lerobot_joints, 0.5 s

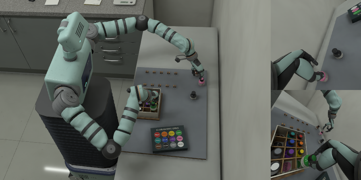R joints 59 45 -41 121 85 -96 58, 460 -62 138, 0 -1 -100, 71 71 -1, 9, tips 13 24 104, 13 54 105, 6 37 53. L joints 88 47 -81 60 111 -51 9, 686 168 109, -1 0 -100, -83 56 0, 15, tips 13 -20 104, 13 -59 105, 5 -37 62. Torso joints 230. Base. Camera 623 -1014 1482, -16 60 -78, 99 15 -9
{"right_j1.pos": 58.9, "right_j2.pos": 44.7, "right_j3.pos": -40.8, "right_j4.pos": 120.8, "right_j5.pos": 85.5, "right_j6.pos": -96.3, "right_j7.pos": 57.9, "right_grip.pos": 11, "right_thumb_x.pos": 12.9, "right_thumb_y.pos": 24.2, "right_thumb_z.pos": 104.3, "right_index_x.pos": 12.6, "right_index_y.pos": 53.8, "right_index_z.pos": 105.3, "right_middle_x.pos": 5.7, "right_middle_y.pos": 37.4, "right_middle_z.pos": 52.9, "left_j1.pos": 88.3, "left_j2.pos": 46.6, "left_j3.pos": -81.3, "left_j4.pos": 60.1, "left_j5.pos": 111.4, "left_j6.pos": -50.8, "left_j7.pos": 9.2, "left_grip.pos": 19, "left_thumb_x.pos": 12.7, "left_thumb_y.pos": -20.0, "left_thumb_z.pos": 104.3, "left_index_x.pos": 12.6, "left_index_y.pos": -59.2, "left_index_z.pos": 105.1, "left_middle_x.pos": 5.2, "left_middle_y.pos": -36.6, "left_middle_z.pos": 62.0, "t1.pos": 230.3, "forward.pos": 0.0, "left.pos": 0.0, "turn_left.pos": 0.0}

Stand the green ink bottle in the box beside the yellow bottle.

{"right_j1.pos": 58.4, "right_j2.pos": 43.7, "right_j3.pos": -41.2, "right_j4.pos": 120.2, "right_j5.pos": 83.9, "right_j6.pos": -95.8, "right_j7.pos": 57.6, "right_grip.pos": 0, "right_thumb_x.pos": 13.9, "right_thumb_y.pos": 32.2, "right_thumb_z.pos": 102.3, "right_index_x.pos": 14.6, "right_index_y.pos": 44.8, "right_index_z.pos": 103.3, "right_middle_x.pos": 5.7, "right_middle_y.pos": 37.5, "right_middle_z.pos": 52.9, "left_j1.pos": 87.8, "left_j2.pos": 41.8, "left_j3.pos": -78.5, "left_j4.pos": 46.6, "left_j5.pos": 114.5, "left_j6.pos": -53.2, "left_j7.pos": 3.5, "left_grip.pos": 20, "left_thumb_x.pos": 12.0, "left_thumb_y.pos": -20.3, "left_thumb_z.pos": 104.4, "left_index_x.pos": 12.6, "left_index_y.pos": -59.3, "left_index_z.pos": 105.2, "left_middle_x.pos": 5.1, "left_middle_y.pos": -36.5, "left_middle_z.pos": 61.7, "t1.pos": 230.3, "forward.pos": 0.1, "left.pos": 0.1, "turn_left.pos": 0.0}
